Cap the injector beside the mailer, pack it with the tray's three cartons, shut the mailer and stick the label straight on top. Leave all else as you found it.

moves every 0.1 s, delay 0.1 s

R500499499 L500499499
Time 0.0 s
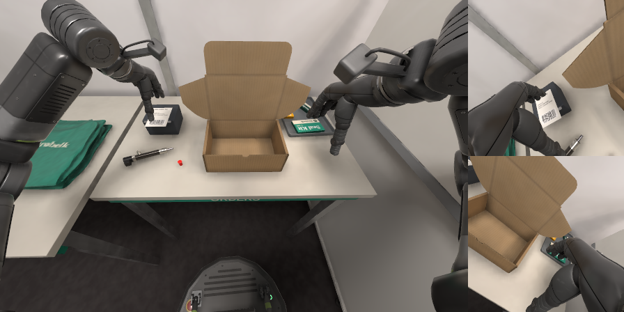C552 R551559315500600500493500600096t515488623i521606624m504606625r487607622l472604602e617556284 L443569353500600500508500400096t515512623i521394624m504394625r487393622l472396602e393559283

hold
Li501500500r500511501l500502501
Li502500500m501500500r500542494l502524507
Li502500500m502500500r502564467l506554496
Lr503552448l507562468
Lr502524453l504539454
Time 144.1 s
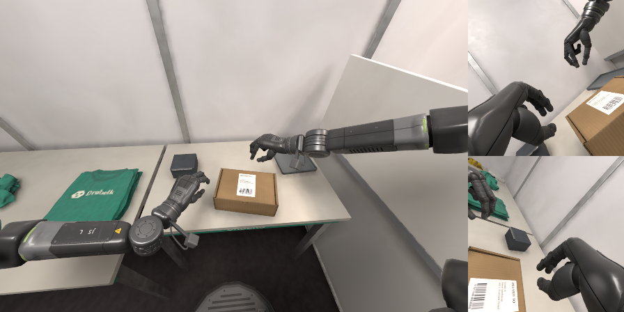C543 R522604360464590523424457549017t514530624i525559628m506564626r490540564l478539558e608530295 L474614333527571565472570435020t515471624i524436626m506436625r490459566l479461560e378577271

R496484496t500498500i499506499r500500502
R497490497r500501501
R499495498
Rt501501500i499499499m501499499
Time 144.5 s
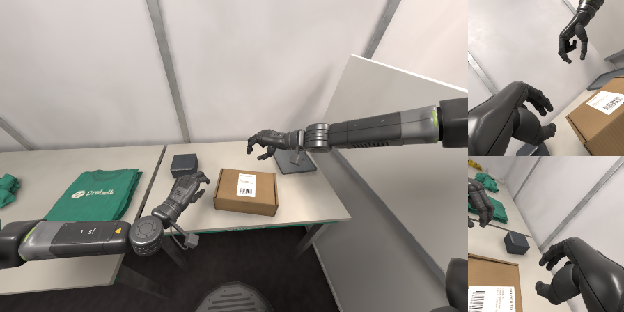C543 R521599359464591523424458549028t514526624i525568626m506568626r490540566l478539559e607525294 L474614333527571565472570435020t515471624i524436626m506436625r490459566l479461560e378577271

hold
hold
hold
hold
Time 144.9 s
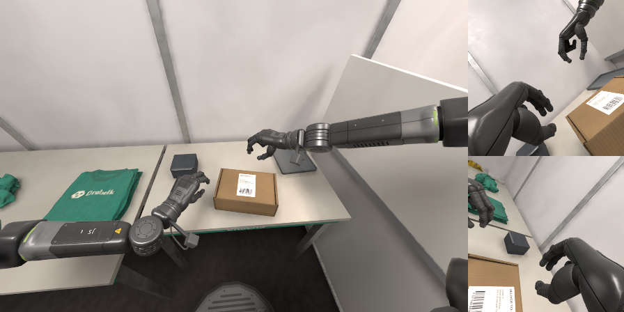C543 R521599359464591523424457549026t515526624i524567625m507567625r490540566l478539559e607525294 L474614333527571565472570435020t515471624i524436626m506436625r490459566l479461560e378577271

hold
hold
hold
hold
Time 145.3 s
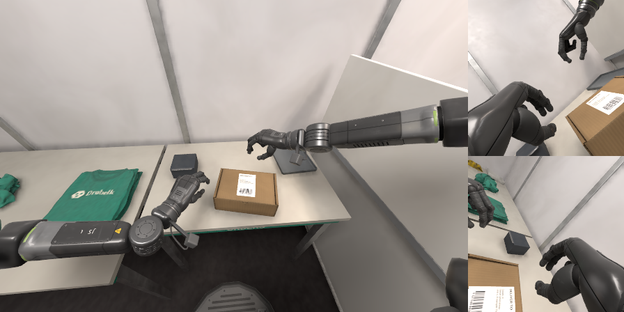C543 R521599359464591523424457549026t515526624i524567625m507567625r490540566l478539559e607525294 L474614333527571565472570435020t515471624i524436626m506436625r490459566l479461560e378577271

done
